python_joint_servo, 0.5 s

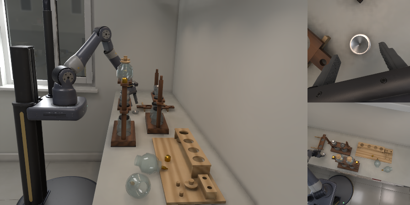R joints -37 51 89 -32 37 -86, 491 236 895, 29 -18 -94, -52 -86 0, 76. Torso joints 574. Base. Camera 437 -1446 1399, 12 95 -28, 99 -10 5
arm.servo_j([-0.645, 0.886, 1.558, -0.563, 0.638, -1.508])
arm.gripper.move(0.076)
torso.move(0.574)
base.move(0.000, 0.000, 0.000)

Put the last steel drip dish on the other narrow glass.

arm.servo_j([-0.616, 1.000, 1.517, -0.611, 0.574, -1.476])
